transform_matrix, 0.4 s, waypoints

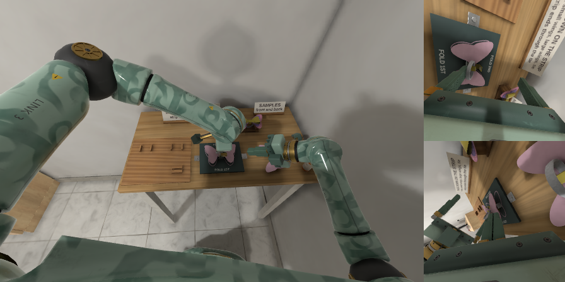R 472 -94 73, 27 78 -57, -20 -53 -82, 0. L 512 22 79, 47 8 -88, 87 16 48, 110. Base. Head 7 53. Camera 140 9 558, 60 7 -80, 12 -99 0
right matrix: 0.942 -0.196 0.274 0.472 -0.337 -0.534 0.776 -0.094 -0.006 -0.823 -0.568 0.073; gripper: 0.000
left matrix: -0.178 0.865 0.469 0.512 0.984 0.160 0.079 0.022 -0.006 0.475 -0.880 0.079; gripper: 0.110
base: 0.000 0.000 0.000
head: 0.123 0.927

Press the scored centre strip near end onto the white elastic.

right matrix: 0.941 -0.197 0.275 0.472 -0.338 -0.534 0.775 -0.094 -0.006 -0.822 -0.569 0.073; gripper: 0.005
left matrix: -0.178 0.868 0.463 0.525 0.984 0.163 0.072 0.024 -0.013 0.468 -0.883 0.074
head: 0.121 0.926
